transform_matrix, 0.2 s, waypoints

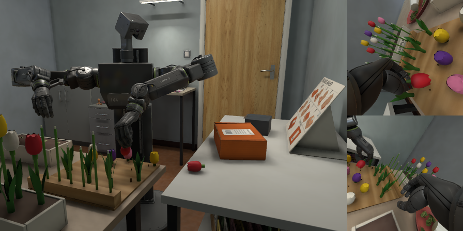R 440 -248 198, 19 24 -95, 93 27 26, 18, tips 13 24 104, 18 54 105, 3 55 106, -10 55 102, -23 57 92. L 537 49 106, 29 19 -94, -68 73 -6, 4, tips 12 -30 104, 18 -48 106, 4 -45 104, -10 -41 102, -24 -43 92. Base. Camera 1402 179 413, -97 4 -23, 4 100 0
right matrix: -0.324 0.926 0.194 0.440 0.930 0.274 0.244 -0.248 0.173 0.259 -0.950 0.198; gripper: 0.018; thumb: 0.013 0.024 0.104; index: 0.018 0.054 0.105; middle: 0.003 0.055 0.106; ring: -0.010 0.055 0.102; little: -0.023 0.057 0.092
left matrix: -0.679 -0.677 0.286 0.537 -0.653 0.734 0.186 0.049 -0.336 -0.060 -0.940 0.106; gripper: 0.004; thumb: 0.012 -0.030 0.104; index: 0.018 -0.048 0.106; middle: 0.004 -0.045 0.104; ring: -0.010 -0.041 0.102; little: -0.024 -0.043 0.092
base: 0.000 0.000 0.000

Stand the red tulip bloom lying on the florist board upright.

right matrix: -0.324 0.926 0.194 0.440 0.930 0.274 0.243 -0.248 0.172 0.259 -0.951 0.198; thumb: 0.012 0.024 0.104; little: -0.023 0.056 0.092
left matrix: -0.536 -0.813 0.227 0.534 -0.827 0.560 0.055 0.058 -0.172 -0.158 -0.972 0.093; gripper: 0.000; thumb: 0.013 -0.036 0.102; index: 0.017 -0.043 0.104; little: -0.023 -0.043 0.091
